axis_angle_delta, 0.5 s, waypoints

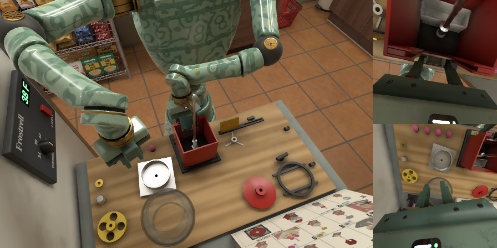R 506 -326 261, 1 1 -100, -35 94 1, 26. L 346 -128 65, 31 0 -95, 0 -100 0, 51. Base. Camera 788 -261 792, -53 15 -84, 34 94 -4

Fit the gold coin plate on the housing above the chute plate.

right position: 0.0 0.0 0.0
left position: -0.9 1.4 8.3; rotation: 0.07 0.99 -0.15 0.5
base: 0.0 0.0 0.0
